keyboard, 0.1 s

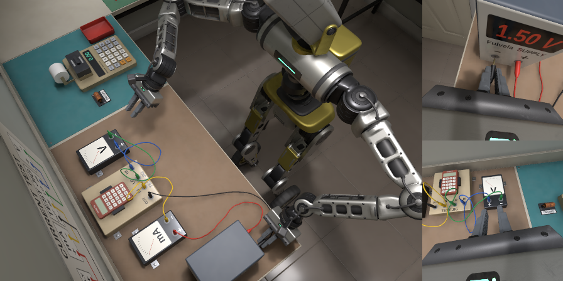R -264 989 632, -60 71 -36, -62 -13 78, 21. L 186 1127 215, -52 76 -37, -59 0 81, 10. Base. Camera 1182, 1 89 46, 100 -1 0

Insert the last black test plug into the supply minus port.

L> a2 s2 x10
